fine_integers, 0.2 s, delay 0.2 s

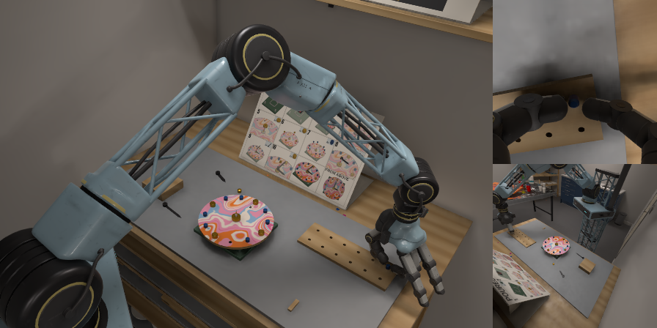R 819 45 891, 0 0 -100, 23 -97 0, 14, tips 0 -20 158, 30 125 156, 0 18 161, -30 124 157. Camera 164 -515 1778, 32 74 -59, 92 -39 2
81851,4520,89130,31177,3656,-32,1376,0,-1953,15825,3034,12505,15647,0,1753,16063,-3034,12448,15699

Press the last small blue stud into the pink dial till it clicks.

81876,4545,89136,31178,3659,-17,335,0,-1453,15825,3034,12582,15610,0,1153,16063,-3034,12405,15751
